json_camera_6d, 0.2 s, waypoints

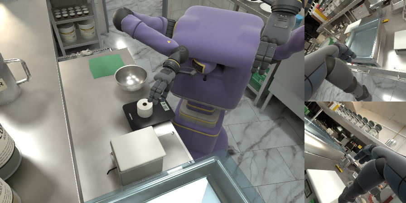R 22 -8 770, -35 92 18, -38 4 -92, 83, tips 17 -11 104, 26 92 107, 7 92 107. L 291 -117 589, 0 69 72, 39 -66 64, 83, tips 17 11 104, 26 -92 107, 7 -92 107. Camera 798, 0 -70 -72
{"right": {"position": [0.022, -0.008, 0.770], "rotation": [0.856, 0.394, -0.336, -0.380, 0.037, -0.924], "gripper": 0.083, "thumb": [0.017, -0.011, 0.104], "index": [0.026, 0.092, 0.107], "middle": [0.007, 0.092, 0.107]}, "left": {"position": [0.291, -0.117, 0.589], "rotation": [-0.923, -0.278, 0.267, 0.386, -0.664, 0.641], "gripper": 0.083, "thumb": [0.017, 0.011, 0.104], "index": [0.026, -0.092, 0.107], "middle": [0.007, -0.092, 0.107]}}

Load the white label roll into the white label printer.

{"right": {"position": [0.051, 0.038, 0.765], "rotation": [0.840, 0.407, -0.357, -0.361, -0.071, -0.930], "gripper": 0.083, "thumb": [0.017, -0.011, 0.104], "index": [0.026, 0.092, 0.107], "middle": [0.007, 0.092, 0.107]}, "left": {"position": [0.291, -0.117, 0.589], "rotation": [-0.922, -0.279, 0.267, 0.386, -0.663, 0.641], "gripper": 0.083, "thumb": [0.017, 0.011, 0.104], "index": [0.026, -0.092, 0.107], "middle": [0.007, -0.092, 0.107]}}
